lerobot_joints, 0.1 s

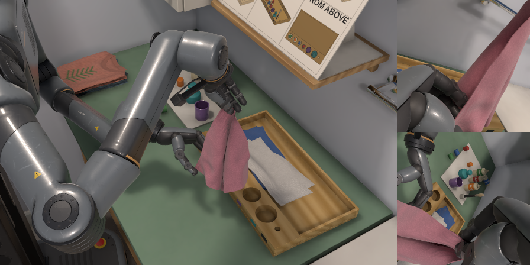R joints 23 69 -11 130 81 -77 -54, 527 -229 347, 50 -20 -84, -4 97 -25, 0, tips 21 53 119, 25 63 128, 6 39 119, -13 48 121. L joints 2 2 -57 90 -43 -30 123, 465 -202 157, 23 -86 -45, -97 -26 -1, 28, tips 17 -24 124, 25 -67 125, 6 -69 124, -15 -69 121. Torso joints 743. Camera 261 -930 991, 19 70 -69, 96 -27 -1
{"right_j1.pos": 23.5, "right_j2.pos": 68.6, "right_j3.pos": -10.9, "right_j4.pos": 129.8, "right_j5.pos": 81.2, "right_j6.pos": -76.5, "right_j7.pos": -54.0, "right_grip.pos": 0, "right_thumb_x.pos": 21.4, "right_thumb_y.pos": 53.4, "right_thumb_z.pos": 119.4, "right_index_x.pos": 24.8, "right_index_y.pos": 62.8, "right_index_z.pos": 127.8, "right_middle_x.pos": 5.6, "right_middle_y.pos": 38.5, "right_middle_z.pos": 119.3, "right_ring_x.pos": -12.6, "right_ring_y.pos": 47.6, "right_ring_z.pos": 121.1, "left_j1.pos": 2.1, "left_j2.pos": 2.1, "left_j3.pos": -56.9, "left_j4.pos": 90.4, "left_j5.pos": -43.1, "left_j6.pos": -30.2, "left_j7.pos": 123.1, "left_grip.pos": 29, "left_thumb_x.pos": 16.7, "left_thumb_y.pos": -23.6, "left_thumb_z.pos": 123.6, "left_index_x.pos": 25.3, "left_index_y.pos": -66.8, "left_index_z.pos": 125.1, "left_middle_x.pos": 5.6, "left_middle_y.pos": -68.7, "left_middle_z.pos": 124.4, "left_ring_x.pos": -14.6, "left_ring_y.pos": -69.1, "left_ring_z.pos": 121.2, "t1.pos": 742.8}

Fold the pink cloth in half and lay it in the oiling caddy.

{"right_j1.pos": 23.5, "right_j2.pos": 68.6, "right_j3.pos": -11.0, "right_j4.pos": 129.8, "right_j5.pos": 81.1, "right_j6.pos": -76.5, "right_j7.pos": -54.0, "right_grip.pos": 0, "right_thumb_x.pos": 22.5, "right_thumb_y.pos": 75.5, "right_thumb_z.pos": 105.4, "right_index_x.pos": 21.6, "right_index_y.pos": 25.5, "right_index_z.pos": 111.7, "right_middle_x.pos": 5.6, "right_middle_y.pos": 37.9, "right_middle_z.pos": 118.8, "right_ring_x.pos": -13.1, "right_ring_y.pos": 47.5, "right_ring_z.pos": 121.1, "left_j1.pos": 2.5, "left_j2.pos": 2.3, "left_j3.pos": -57.1, "left_j4.pos": 90.7, "left_j5.pos": -42.1, "left_j6.pos": -30.6, "left_j7.pos": 122.6, "left_grip.pos": 21, "left_thumb_x.pos": 16.7, "left_thumb_y.pos": -27.6, "left_thumb_z.pos": 123.6, "left_index_x.pos": 24.3, "left_index_y.pos": -60.8, "left_index_z.pos": 125.1, "left_middle_x.pos": 5.6, "left_middle_y.pos": -63.7, "left_middle_z.pos": 124.4, "left_ring_x.pos": -14.6, "left_ring_y.pos": -64.0, "left_ring_z.pos": 121.2, "t1.pos": 742.8}
